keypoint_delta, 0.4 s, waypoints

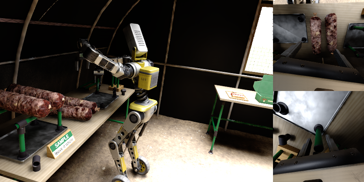R -352 583 2051, 0 100 0, -89 0 -46, 49. L -394 347 1561, 0 100 0, -49 0 -87, 110. Base. Camera 732, 3 30 95, 99 -11 0

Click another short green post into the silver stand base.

R514424515499500500499500500 L501500499 B500500500
